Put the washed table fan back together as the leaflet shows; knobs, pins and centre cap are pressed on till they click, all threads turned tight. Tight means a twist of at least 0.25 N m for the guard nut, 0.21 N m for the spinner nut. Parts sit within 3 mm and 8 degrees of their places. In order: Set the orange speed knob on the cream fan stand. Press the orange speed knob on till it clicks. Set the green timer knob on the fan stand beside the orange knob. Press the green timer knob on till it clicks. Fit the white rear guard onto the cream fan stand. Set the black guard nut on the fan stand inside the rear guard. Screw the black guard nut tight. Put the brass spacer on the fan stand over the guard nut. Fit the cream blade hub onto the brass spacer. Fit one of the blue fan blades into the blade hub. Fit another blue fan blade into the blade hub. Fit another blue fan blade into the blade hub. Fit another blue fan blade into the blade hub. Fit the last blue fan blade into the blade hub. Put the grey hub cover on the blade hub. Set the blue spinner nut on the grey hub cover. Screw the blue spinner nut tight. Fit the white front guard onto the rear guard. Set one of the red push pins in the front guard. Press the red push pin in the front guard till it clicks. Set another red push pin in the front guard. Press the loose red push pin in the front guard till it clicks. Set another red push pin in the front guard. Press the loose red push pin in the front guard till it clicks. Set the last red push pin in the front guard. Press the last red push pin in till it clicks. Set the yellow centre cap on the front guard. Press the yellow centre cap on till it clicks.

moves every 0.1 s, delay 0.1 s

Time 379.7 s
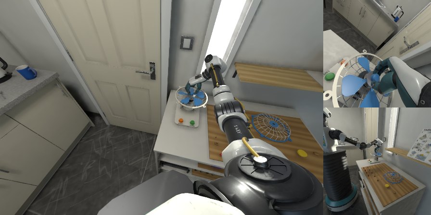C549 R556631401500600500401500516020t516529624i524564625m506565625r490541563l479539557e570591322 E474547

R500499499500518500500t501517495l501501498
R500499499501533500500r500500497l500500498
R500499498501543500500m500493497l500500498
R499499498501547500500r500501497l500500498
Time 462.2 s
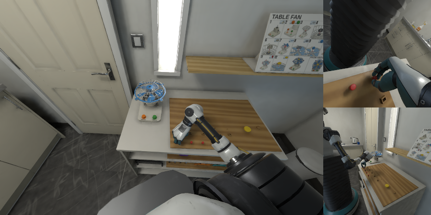C548 R533669330500600500426500432006t515534625i524555626m506554625r490542559l478541554e583621279 E474547

R499481499
R499470500
R498463502
R493457510500506500500
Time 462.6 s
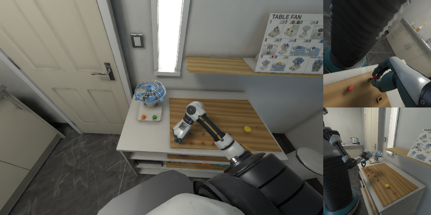C548 R533662330500600500426500432006t515534625i524556626m506554625r490542559l478541554e586619281 E474547

R487454521500513500500t501507498i499496499l500500499
R480456533500521500500
R475459541500526500500m500498498
R472461544500528501500m500497498r500500499
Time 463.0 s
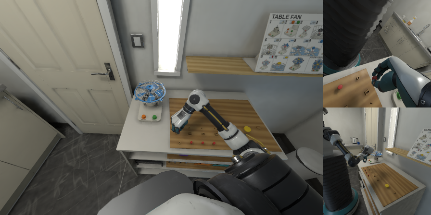C548 R527644341500600500413500451006t515534624i524555626m506554625r490542559l478541553e587612291 E474547

R471461544500529501500
R471461541500529500500
R471463538500529500500t501508498i498495498
R475468531501524500500t501509498r500501499l500501499
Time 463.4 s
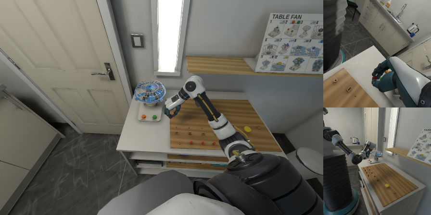C548 R517630357500600499401500486006t515534624i524555626m506554625r490542558l478541553e575614300 E474547

R481475523501518500500r499501498
R489485512501510500500i499495498l500501499
R495493504t501506498i499496498m500497499
Rr500500501l501499500
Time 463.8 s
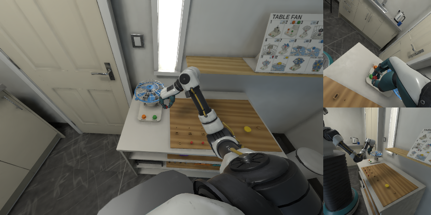C548 R512624363500600500400500502006t515534625i524556626m506554625r489543557l478542552e567615304 E474547

Rl501499501
Rm500498499
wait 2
R500499498
hold
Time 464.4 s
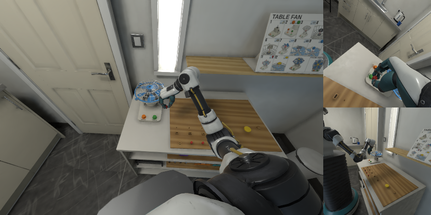C548 R512624363500600500400500502006t515534624i523556625m507554625r490542558l478541552e567615304 E474547

hold
R499498498
hold
hold
B500500505
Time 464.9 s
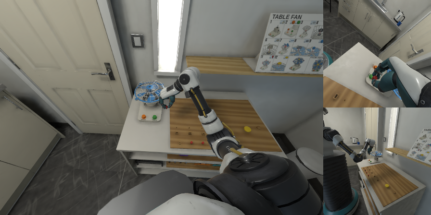C548 R512624363500600500400500502006t515534624i523556625m507554625r490542558l478541552e567615304 E474547

B500500519
B500500538
B500500551
B500500553
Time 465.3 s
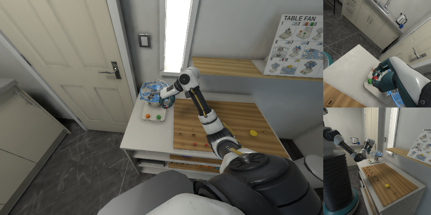C548 R512624363499600500400499502006t515534624i523556625m507554625r490542558l478541553e567615304 E474547

B500500544
B500500526
hold
hold
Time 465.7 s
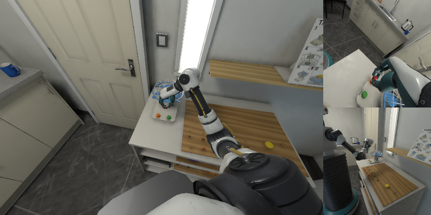C549 R512624363500600500400500502006t515534624i523556625m507554625r490542558l478541553e567615303 E474547

hold
hold
hold
R498498501500501500500
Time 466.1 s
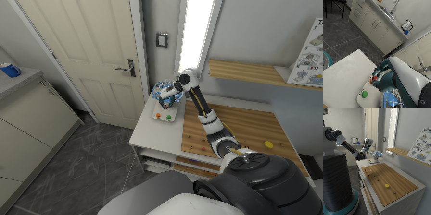C548 R512624363500600500400500502006t515534624i523556625m507554625r490542558l478541553e567615304 E474547

R491498511500507500500
R483498525500514500500
R473499540500522500500
R467498549500527500500
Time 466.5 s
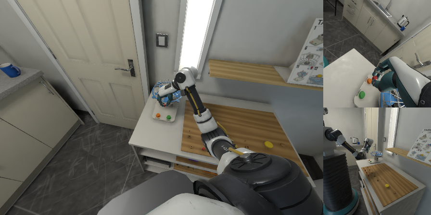C548 R507624371499600500401499517006t515534624i523556625m507554625r490542558l478541553e556616307 E474547

R464498554501530499500t501508498m499497499
R464498554501530499500t501509498i500495499
R469498547501526499500r500500499l500500499
R476497536501520499500l500501499
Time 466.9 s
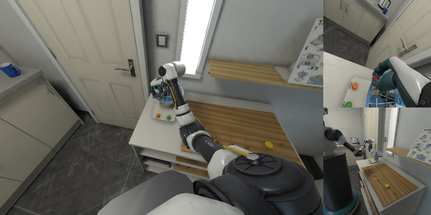C549 R494624390500600499414500551005t515535625i524556626m506554625r490542558l478541552e534611312 E474547

R487497521501512499500r500501498
R494498508
R499499500501502500500t501506498
Rt501505498m500498499r500500501l501499500
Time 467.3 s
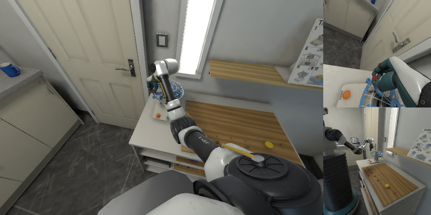C549 R491624396500600499420501560005t515535625i525556626m506554625r490543556l478542551e528608314 E474547

R500498499r500499501l501499501
R500503500499500501500t501509497i498494497m500497498
R501510501496500503500
R501516501494500504500t501510497i498494498m500497499r500501499l500501499
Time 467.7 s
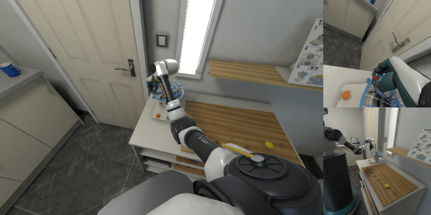C549 R491625396499600499420500560005t515535624i524556625m506553625r490542557l479541552e528608314 E474547

R501515500495500504500i498493498
R500511499497500502500
R500508498r500500499
R500505499
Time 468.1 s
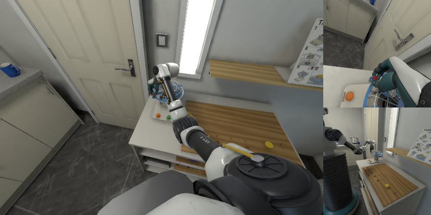C549 R491631396496600492420501560005t515535624i524556626m506553625r490543556l478542551e530608314 E474547

R499502499500500500500
hold
Rt502511497i498492497m500496498
Rt502513496i498491497
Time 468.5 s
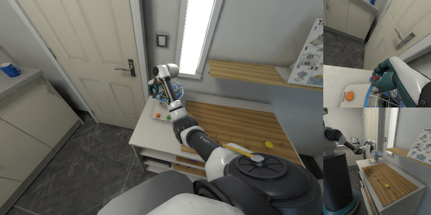C548 R491632396495600492420501560004t515535624i524556626m506553625r490543556l478542551e530608314 E474547

R500500498t502516494i498489496m500494497
R500502498t503521492i497487495m500492496
R500503498t503522492
R500505498i496486494m500491496
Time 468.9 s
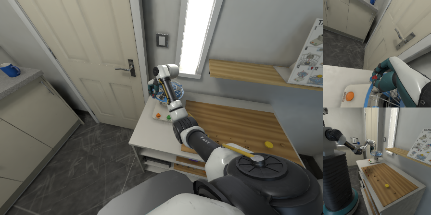C548 R491632396495600493420501560003t515536624i524556626m506553625r490543556l478542551e531608314 E474547

R499506498
hold
hold
R500501498
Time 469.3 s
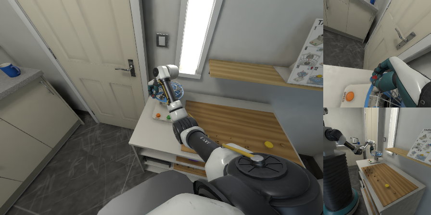C548 R491633397495600493420501560003t516536624i524556626m507553625r490543556l478542551e530609314 E474547

Rt502516494i498489496m499494497
Rt500506499i499496499m500498499
Rt500499500i500501500m500501500
Rt500497500i499503500m500503500
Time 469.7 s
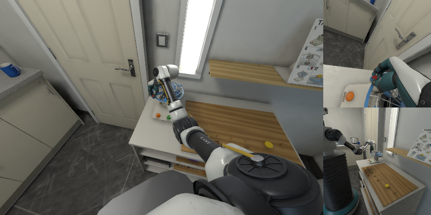C548 R491633397495600493420501560005t516535625i524556626m507553625r490543556l478542551e530609314 E474547

Rt500495500i500505500m500505500
Rt500494500i500506499m500511500r500498503l501498502
Rt500496500i499505499m500511500r500498506l500499502
Rt499500500i499502500m499510501r500499504l501498506
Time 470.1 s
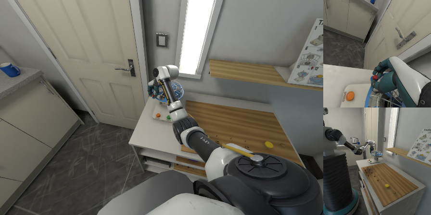C549 R491634396496600492420501560016t516530624i524562625m507560625r490542558l479541552e531609314 E474547

R499497498501500500500m499502500r500500503l500499504
R498493498504500498500i500499500m500498500r500500502
R497489497508500495500t500501500m500496500l500500502
R497490497t500501500r500500502
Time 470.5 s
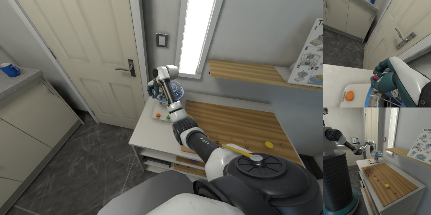C549 R490632396498600497420500560018t515531624i523562625m506564625r490541562l478540557e529610312 E474547

Rr500500502l500500502
Rr500500502
Rt500505500i500496500m500495500r500499503l500499502
R500498499r500499502
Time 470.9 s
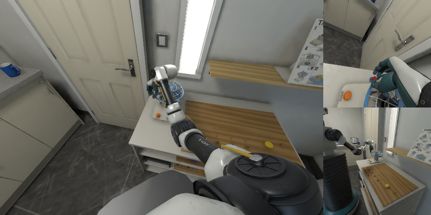C549 R490631396500600499420500560014t515532624i523562625m506561625r490541565l478539559e529610312 E474547

R500498498501500500500t500505500i500495500m500495500
Rt500505500i500495500m500495500
Rt500505500i500495500m500495500
Rt500504499i500498499m500498499
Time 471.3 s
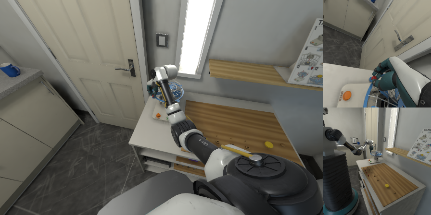C549 R490631396500600500420500560005t515536625i524557626m506556626r490540566l478539560e529611311 E474547

Rt501513495i499495497m500495496r500500498l501501498
Rt502521491i498492496m499491495r500500497
Rt503522490i498491496m499490494l501501497
Rt502517493i498491497m499489495r500500497l501500497
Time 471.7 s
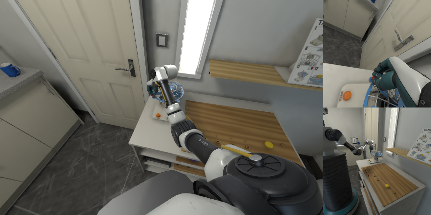C549 R490631396500600500420500560000t516541623i524555624m505556625r490540564l479540558e529611311 E474547

Rt502517493m500491495r500500497
Rt501509497i498493498m500497499r500500497l500500498
Rt501508497m500497499r500500497l500500498
Rt501510496i498492497l500500498
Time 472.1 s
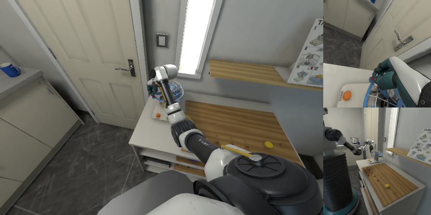C548 R490630396500600500420499560000t516546622i523555625m505551623r490540560l479540555e529611312 E474547

R499502499t501511495m500496498r500501498l500501498
R499505499t502512495l500501498
R500509499t502513494i498491496m500495498r499501498
R500513498r499501498l500501499
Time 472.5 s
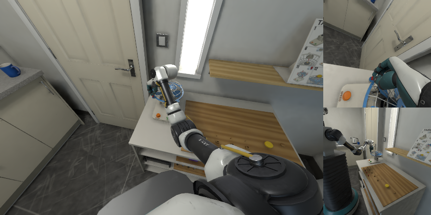C548 R490631397499600501420499560000t516546621i523555625m505550623r490541558l479540552e529611312 E474547

R500517498l500501499
R500521498r500501499l500501499
R500523499498500499500r500501499
R500523499r500502499
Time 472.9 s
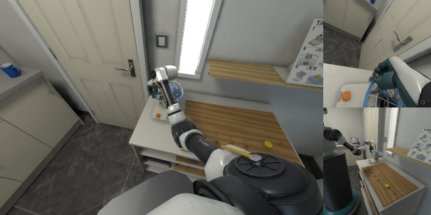C548 R490631398499600503420497560000t516547621i523556625m505550622r490542556l478542551e529611313 E474547

R499520499
R499516499
R498511499
R498506499
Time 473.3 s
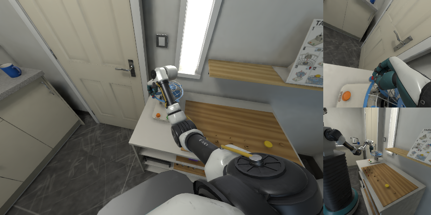C548 R490631397499600502420498560000t516547621i523556625m505549622r490543556l478542551e529611313 E474547

R498504499t501509496i499491497m500498499r500500501
Rt500499500i500498499m501505501r500499502l501499503
Rt499487503i500506500m501512502r500499505l501498507
Rt499483504i500509501m501514503r500498505l500498505
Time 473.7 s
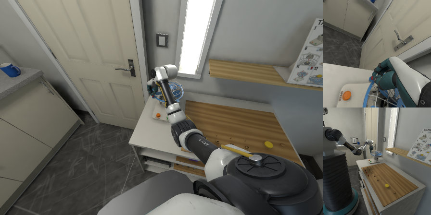C548 R490631396500600501420499560000t516545621i524556624m506552622r490542559l479540554e529611312 E474547

Rt499481504i500510501m501515504
Rt499482504i500505501m500508502r500500502l500500502
Rt500486502i500501500m500502500r500500502
Rm500499500r500500502
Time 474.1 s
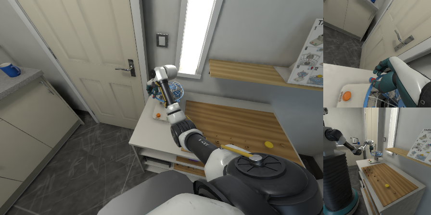C548 R490632396500600500420500560023t515527625i524565626m506566626r490541563l478540558e529611312 E474547

R500496499t500491500i500502500m500501500r500500502l501500501
R499484499t500501499m500502500r500500502
R499476498t500504499
R499475498t500505500r500499501l500500501
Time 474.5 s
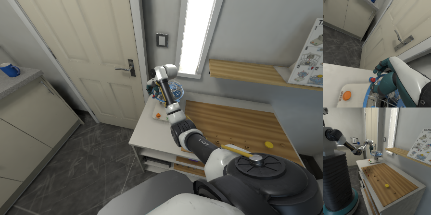C549 R490628396500600500420500560029t515523625i524567626m506567626r490541565l479540559e528610312 E474547

R500480499t500503500r500499501
R500488499t500502500
hold
hold
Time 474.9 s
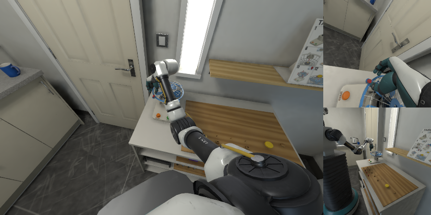C549 R490624396500600500420500560027t515526625i524567626m506568626r490540566l479539560e528608313 E474547

hold
R503506497504500506500
R506512495508500511500
R507516494509500513500
R505511495507500510500
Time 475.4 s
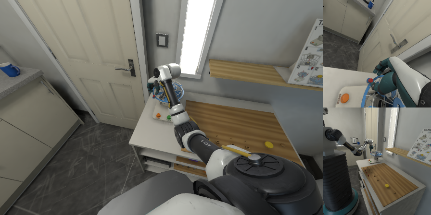C549 R492628395490599507421487560026t515526625i524567626m506568626r490540566l479539560e536614309 E474547

R501509497
R498508499
R497506500
hold
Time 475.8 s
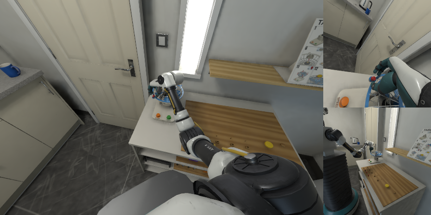C549 R491631395485598510422482559026t515526625i524567626m506568626r490540566l479539560e538617307 E474547

hold
R501498498t500506500i500494500m500494500
hold
Ri500494500m500494500
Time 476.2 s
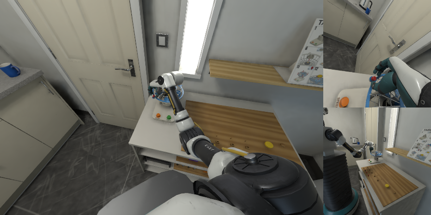C549 R492631395485598510422482559018t515530625i524563626m506563626r490540566l479539560e538617306 E474547

Rt500505500i500493500m500494500
Rt500505500i500494500m500494500
Rt500505500i500493500m500494500
Rt500500499i500493499m500494499
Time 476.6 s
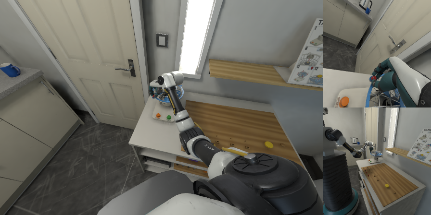C549 R492631395485598510422482559007t515534625i524556626m506557626r490540566l479539560e538617306 E474547

Rt500500499i500498499m500494499
Rt501509497i499496498m500497498l500500499
Rt501517495i498494497m499496497r500500497l500500497
Rl501500497
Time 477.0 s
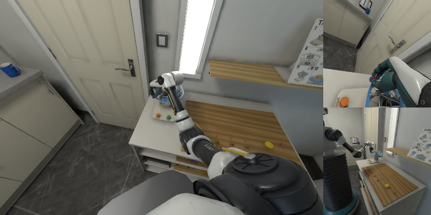C549 R492631395485598510421482559004t515535624i524554626m506554625r490540565l478540559e538617306 E474547

Rt501514496r500500497
Rt502509497i498495498m500497498r500500497l501501498
Rt502506499i499495499m500497499l500500498
Rr500501497l500500498
Rl500500498
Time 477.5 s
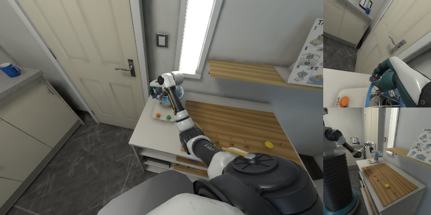C548 R492631395485598510422482559003t515537624i524555626m506554625r490540561l479540556e538617307 E474547

R499499499499500499500t501507498m500498499r500501499l500501499
R498499500497500496500r500501501
R496499501496500493500l500500501
R496499501495500492500
